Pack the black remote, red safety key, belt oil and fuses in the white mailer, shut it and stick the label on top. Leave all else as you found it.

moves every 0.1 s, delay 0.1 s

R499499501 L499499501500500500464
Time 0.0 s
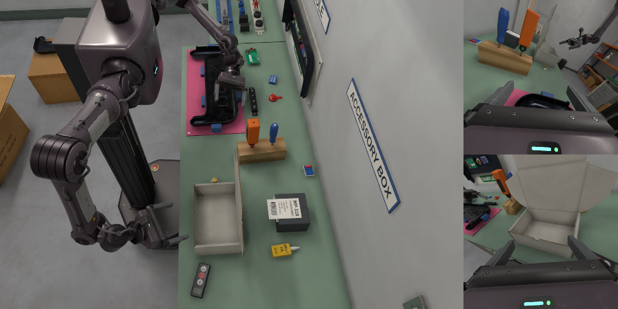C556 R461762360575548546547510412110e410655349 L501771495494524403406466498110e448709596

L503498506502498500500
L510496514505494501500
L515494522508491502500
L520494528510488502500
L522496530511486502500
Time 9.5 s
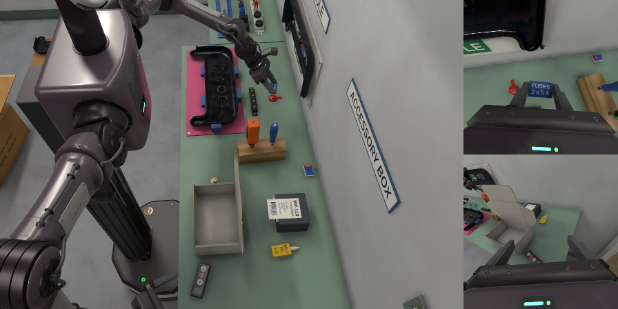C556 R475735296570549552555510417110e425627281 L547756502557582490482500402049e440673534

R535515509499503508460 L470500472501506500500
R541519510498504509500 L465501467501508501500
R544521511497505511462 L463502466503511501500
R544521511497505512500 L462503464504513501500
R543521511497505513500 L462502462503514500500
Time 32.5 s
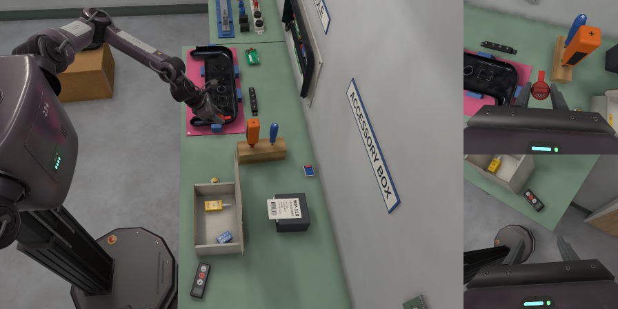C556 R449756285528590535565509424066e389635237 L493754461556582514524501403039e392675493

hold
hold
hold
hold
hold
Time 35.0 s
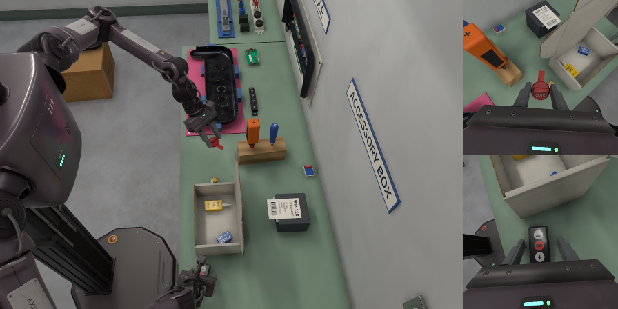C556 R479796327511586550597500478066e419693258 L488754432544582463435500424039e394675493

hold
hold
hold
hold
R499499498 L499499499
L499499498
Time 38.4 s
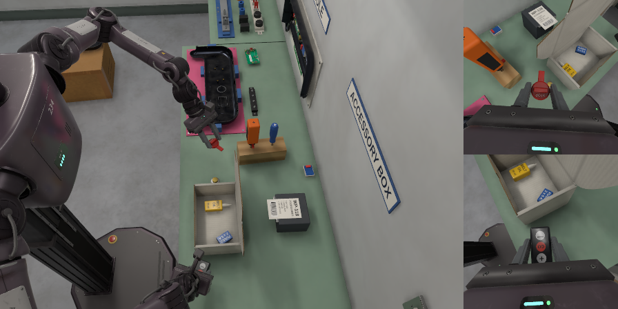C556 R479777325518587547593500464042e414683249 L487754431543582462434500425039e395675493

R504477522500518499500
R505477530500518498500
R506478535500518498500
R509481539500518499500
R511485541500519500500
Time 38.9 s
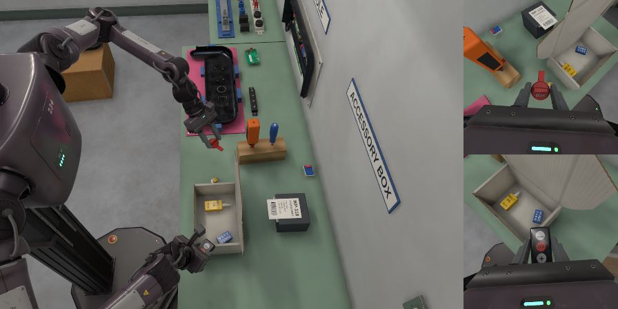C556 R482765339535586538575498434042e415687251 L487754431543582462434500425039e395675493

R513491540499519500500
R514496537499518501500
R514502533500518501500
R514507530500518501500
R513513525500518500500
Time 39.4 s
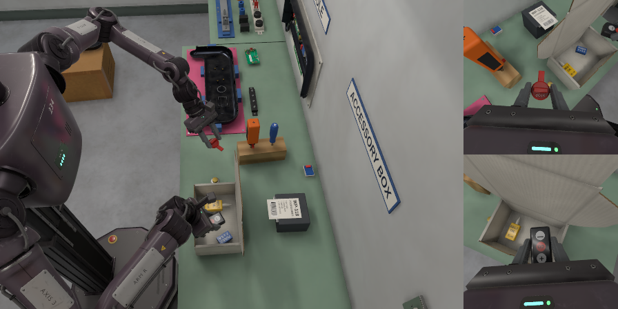C556 R489761360545587523548498412042e427701271 L488754431543582462434500425039e395675493

R514518522500519500500
R514527518501519499500
R513534514502517498500
R509541508502513498500
R505543503501509499500
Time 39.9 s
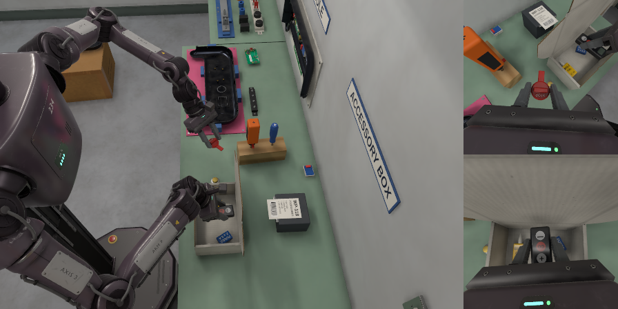C556 R497774373550586507515499401042e433707290 L487754431543582462434500425039e395675493

R502539500
R500532498500501499500
R499524498
R499516499501500500512
R499508499
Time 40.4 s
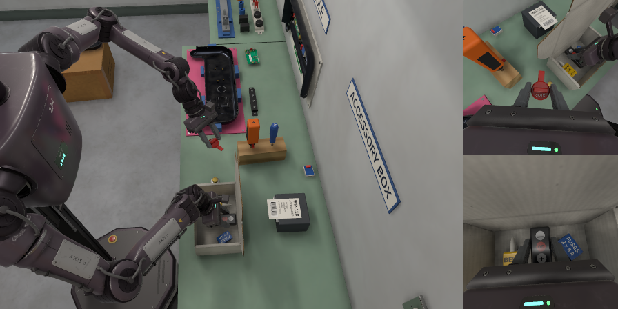C556 R499794374551586503506499400042e435708299 L487754431543582462434500425039e395675493

hold
hold
hold
hold
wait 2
R499485498 L500504485500501499500
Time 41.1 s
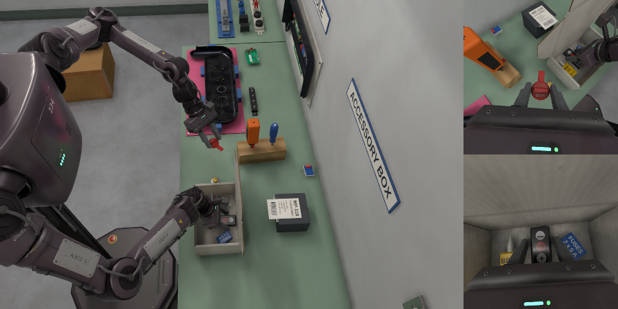C556 R499796374551586503506500400054e435708300 L487754431543582462434500425039e395675493

R498471498500499499500 L501509470500502499500
R496467494499495499500 L501513457500505499500
R493469488499491499500 L502514450500508498500
R490471480499487498500 L502517448500509500500
R487473473500483497500 L502520449500509502500
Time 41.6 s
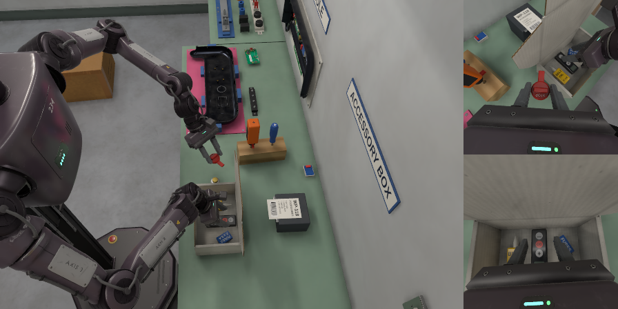C556 R497783372552585506513499401054e435706291 L489760414541581459428501430039e401684487

R486474469500482496500 L503522450500509502500
R487474467501482495481 L505522451500507501500
R489474466502482495500 L508522453500505500500
R493473465503482495500 L509522454500504500500
R497474465503482496500 L509523458500503499500
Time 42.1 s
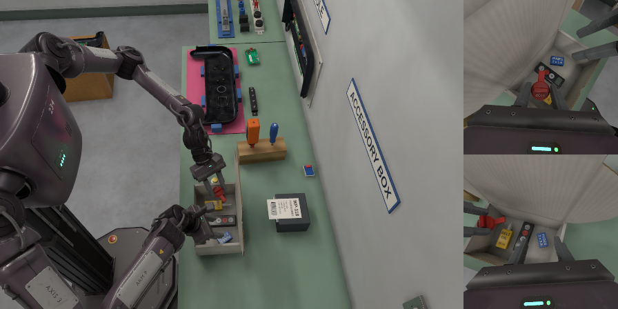C556 R491768355554581525545497411054e430691264 L492772387533582453419499441039e415698470

R500475466503482496500 L508525465501502499500
R504477468504481497500 L505527481500501499500
R507478470504481499500 L501527495
R511480474503482500500 L498523502
R513483478502482500500 L498516502500500499512
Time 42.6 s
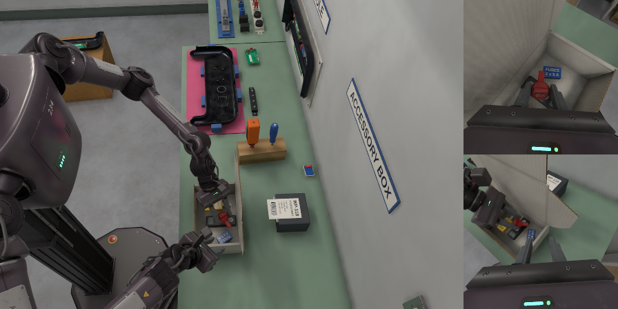C556 R492755336545575548573499432035e419673246 L496787372531582452417499444039e422704455

R515486481502481500500 L499508502
R517487484501481501500 L499502501500500500500
R517490488501481501500
R517492491501481501500
R516494494500481501500
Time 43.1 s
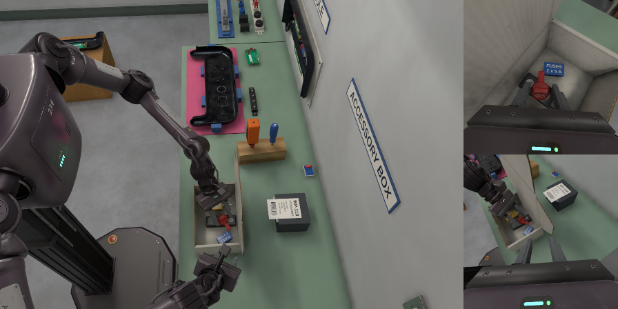C556 R501748325525574563592501461035e422669247 L496792372532582452417500444051e422705454

R516496497500481500500
R515499501500482500500
R513501503501482499500
R509503506501485498500
R504506508501489498500
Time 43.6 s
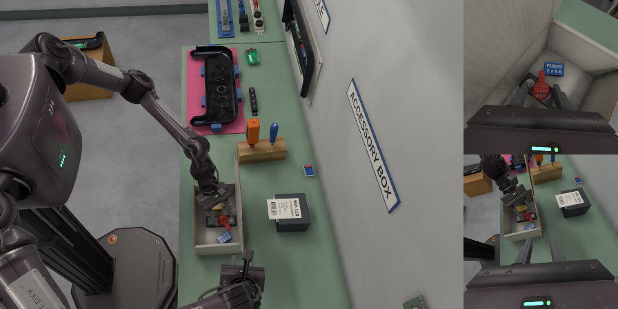C556 R511747324501573569600502496035e440668259 L496791372532582452417500444051e422705454

R500504506
hold
R498499500500500500500
hold
hold
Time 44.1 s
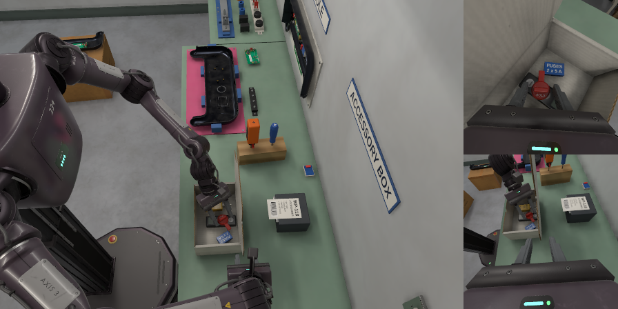C556 R512749326495572569600500506035e445668265 L496791372532582452417500444051e422705454

hold
hold
R498499502
R498499503 L499499502
hold
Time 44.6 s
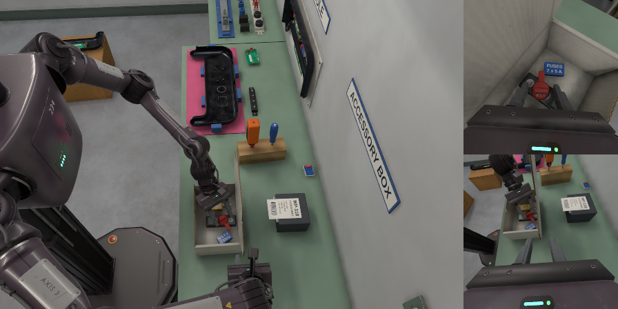C556 R512749326495572569600500506035e445668265 L496791372532582452417500444051e422705454

R498499502
hold
hold
L499485500
L498471501
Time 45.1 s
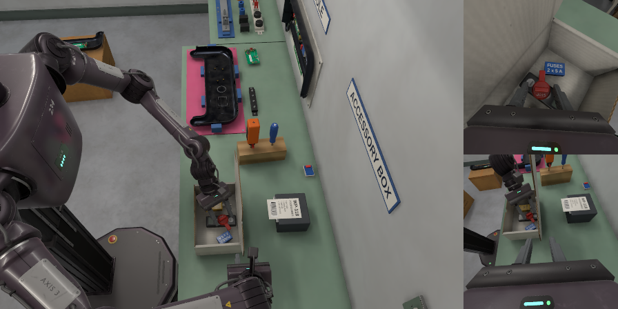C556 R512749326495572570600500506035e445668265 L496791373532582452417500444051e422705454

L495461505499503499500
L490458509498507497500
L486456516496510495500
L483457523495513494483
L484459529496514494500
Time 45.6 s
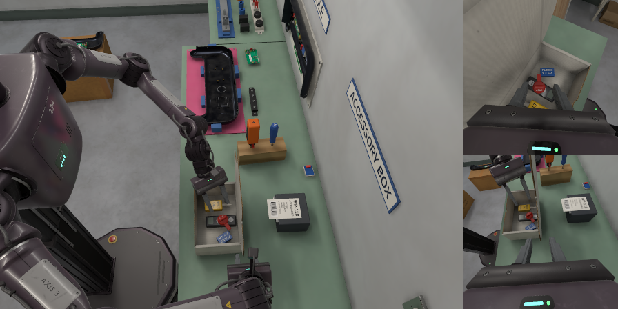C556 R512749326495572570600500506035e445668265 L491769378530578446411503454051e419699466

L487460532497513495500
L493461535498511495500
L498464538500511496500
L503467539503510498500
L509469540505509500500
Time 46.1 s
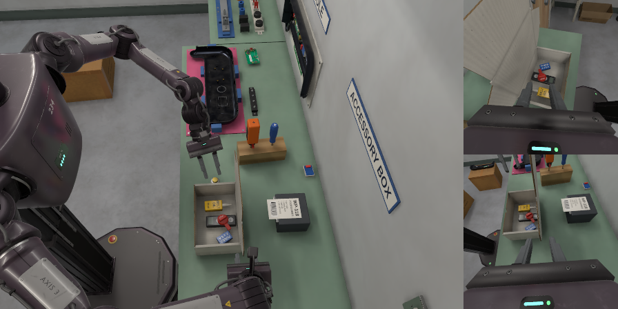C556 R512749326495572569600500506035e445668265 L487748397524574438404511475034e411684483

L517473541506508502500
L523479541508507505500
L529490538510506507500
L532499531511505508500e548480474
L526509517509504507500e544480473
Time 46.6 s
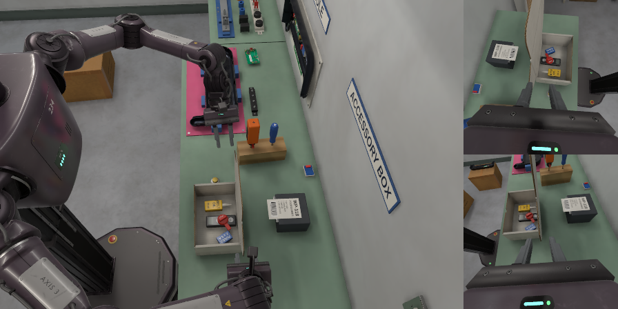C556 R512749327495572569600500506035e445668265 L499738418510584447401505489034e421674483

L516515505506503505500e531487476
L505513500504502502500e518496484
hold
L497500500
hold
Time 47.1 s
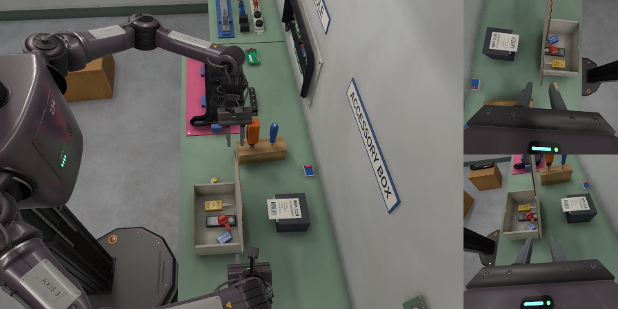C556 R512749326495572569600500506035e445668265 L506743421503588453400500494034e433668475

hold
hold
R499499500 L500501498
hold
L498500499
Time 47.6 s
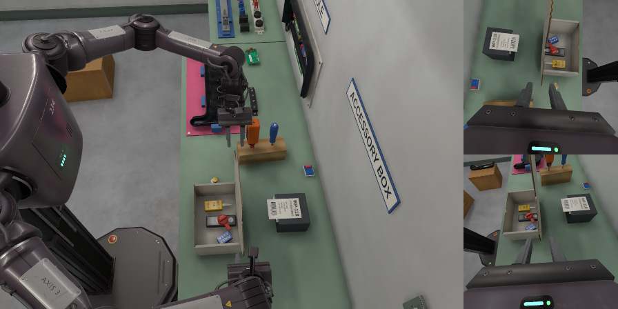C556 R512749327495572569600500506035e445668265 L506743420503588453400500494034e433668474

hold
hold
hold
R498507507 L499508495e506500494
R498514514 L499517490e508501491
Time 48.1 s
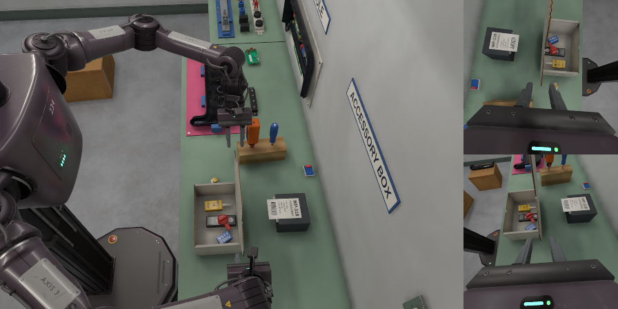C556 R512749327495572569600500506035e445668265 L506744420503588453400500494034e434668474

R497518518 L500521489e509505488
R497518519 L500522489
R497516518 L499521489
R497513514 L498517491
R497507508 L498509494
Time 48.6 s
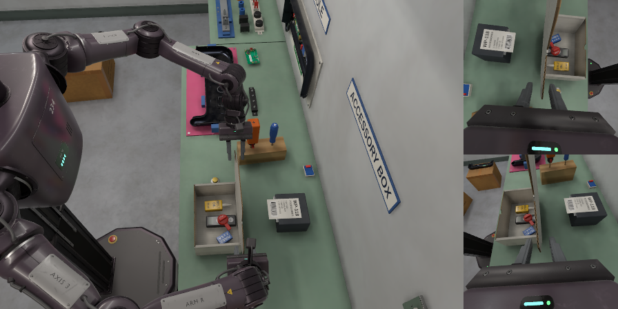C556 R512759336495572569600501506035e447673270 L507756414503588453400500494034e436671470

hold
hold
R499499500500500499466 L498498500500500500466
R499499500
hold
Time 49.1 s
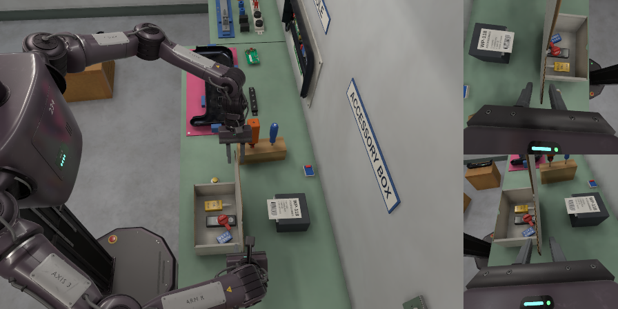C556 R511760337496572569600500506035e447674271 L506757413503588453400500494034e437673469

hold
hold
hold
hold
hold
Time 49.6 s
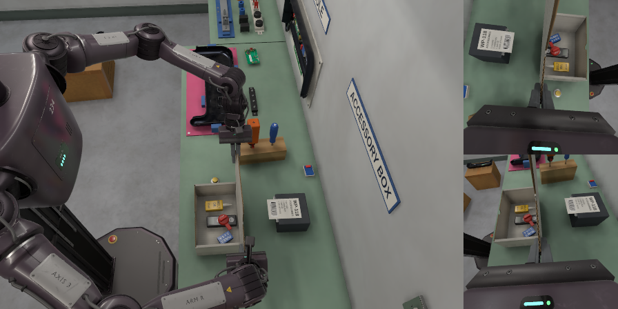C556 R511760337496572569600500506003e447674271 L506757413503588453400500494003e437672469

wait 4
R498499499 L498498501
hold
hold
hold
R495499499500505499500 L495499501500494499500
R492500499500510498500 L491499500500489497500
R489500499500514496500 L488499500499486496500
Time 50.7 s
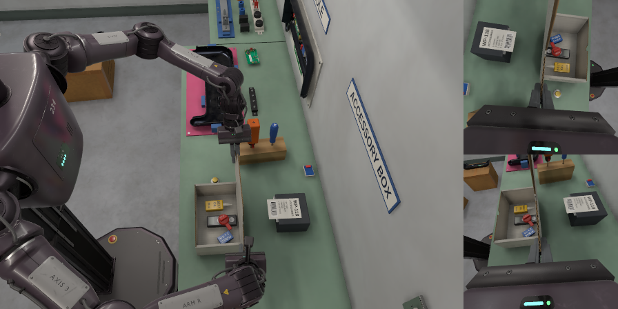C556 R511760337500572569600499501003e445675269 L506757413507588454401501488002e435673471

R488500499501517496500 L488499499499484496500
R488500499502518495500 L489500498499482495500
R490501500502518495500 L489501498498482495500
R490501502502518495500 L489501498498482495500
R490501502503518495500 L490501497498482495500
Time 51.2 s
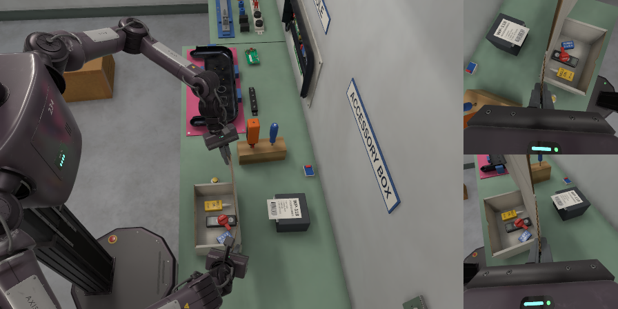C556 R505760338527570566595491471002e430679255 L500758412528586458409509459002e422676481

R490501502503518495500 L490501497497482495500
R490502502504518495500 L490501496497482495500
R491502503504517495500 L490502496497483495500
R491502504504517496500 L491502496497483495500
R492502504504517496500 L491502495496483496500
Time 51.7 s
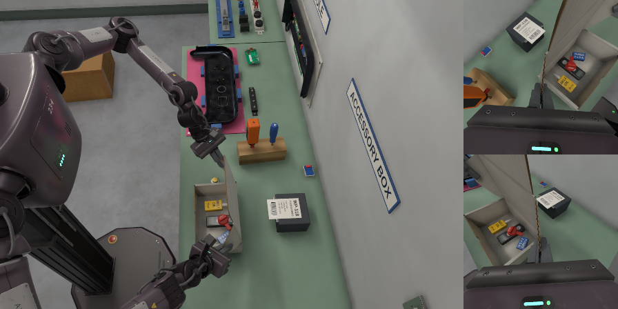C556 R500761339554562557579485441003e418682250 L495759410549581468429515431002e412679486

R492503504504517496500 L492502494496483496500
R492503505504517496500 L493502494496482496500
R493503506505517497500 L493503494495482496500
R493503506505517497500 L494502494495483496500
R494502506505517497500 L495502493495484496500
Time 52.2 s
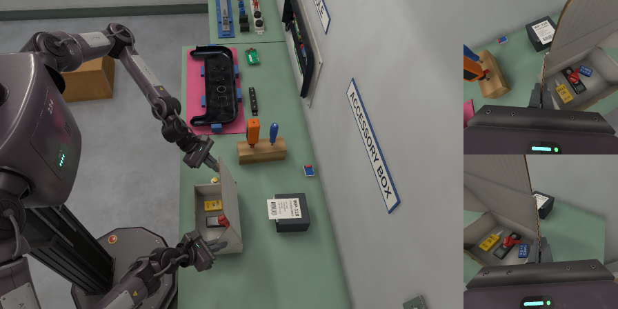C556 R497763342574554540554487417003e413690252 L491760407564575481458513410002e407685485

R494502506505517497500 L495502493495484497500
R495502507505517497500 L495502493495483497500
R496502507505516497500 L496502493495483497500
R496502507506516497500 L496502493494484497500
R497502507506516497500 L497502492494484496500
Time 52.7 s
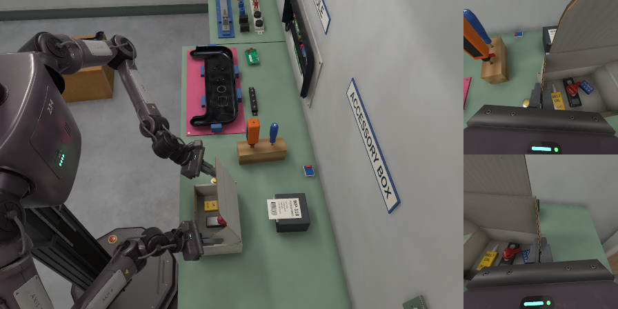C556 R494764345586548519524494403003e410703263 L489761403572570496489506401002e408692480

R497501507506516496500 L498501492494484496500
R497502506506514495500 L497502493494486495500
R496504505505512493500 L496504494495488493500
R495505503504508489500 L494506495497492489500
R494507501502503487500 L492508497499497487500e523504476
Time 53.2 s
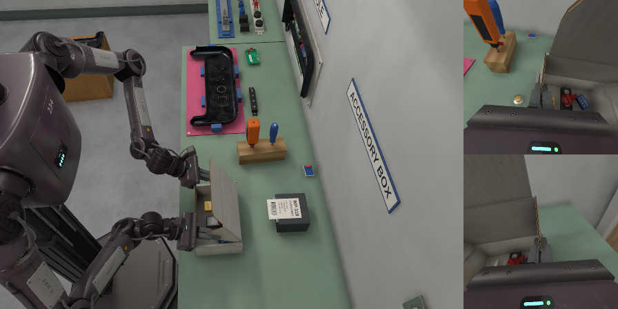C556 R493766348593538499497504400003e407715280 L488764399578562510515496401002e416698470

R495508499500499486500 L492509499501501487500e514507479
R495508498499497486500 L493509500502502487500e500514482
R495507498498497487500 L493508501502503488500e489518487
R496506499498497490500e491506513 L494507501503503490516e486516492
R498503500499499494500 L496504501e490509496
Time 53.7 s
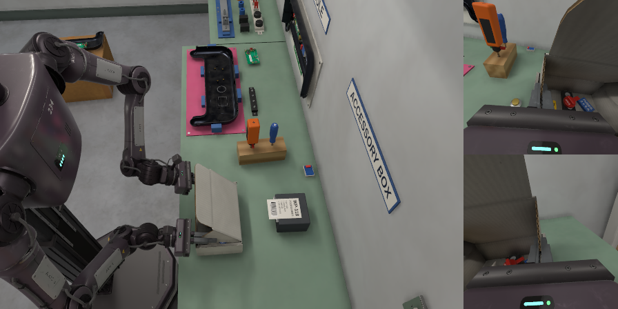C556 R490771348599514503502504400002e405720288 L485769400591540509511496401002e420704459

hold
hold
hold
hold
L496498500500500499500
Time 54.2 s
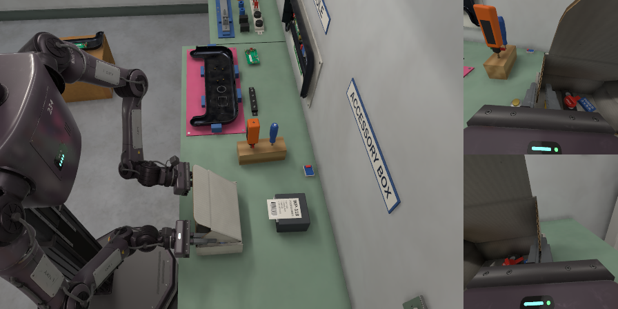C556 R490772348599511503503504400002e402721290 L484769400592538509511497401018e418706458

L485494499e489506502
L473489497499500500500e474511506
L470487499496499502500e470509512
L473487502492499503500e473503516
L482489505487499504500e476495522
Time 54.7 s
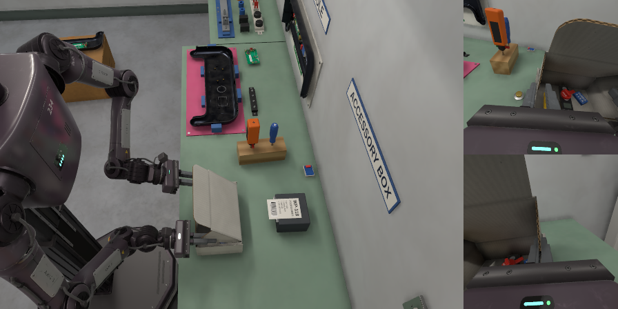C556 R490771348599511503503503400002e402721290 L474765399591540508511493401018e409709460

L490492508484498506536e478488527
L494492511483498507500e484481530
R499499500 L494491512482498507500
L495490512482498507500
L496489512483498508500
